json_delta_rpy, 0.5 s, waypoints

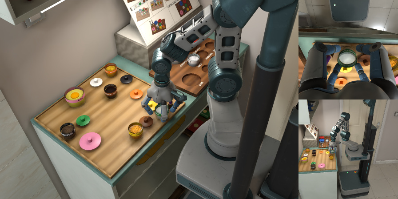R 356 -24 868, 6 0 -100, 73 68 5, 68, tips 0 -43 157, 44 0 157, 0 44 158, -44 0 157. Base. Camera -188 668 1838, 46 -53 -72, -80 -60 -7

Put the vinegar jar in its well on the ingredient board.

{"arm": {"position": {"x": 0.0, "y": 0.0, "z": -2.1}, "rotation": {"roll": 0.1, "pitch": -0.1, "yaw": 0.1}, "grip": 0.37, "thumb": {"thumb_x": 0.0, "thumb_y": 2.0, "thumb_z": 0.0}, "index": {"index_x": -4.0, "index_y": 0.0, "index_z": -1.0}, "middle": {"middle_x": 0.0, "middle_y": -5.0, "middle_z": -1.0}, "ring": {"ring_x": 4.0, "ring_y": 0.0, "ring_z": -1.0}}, "base": {"forward": -0.1, "left": 0.0, "turn_left": 0.0}}
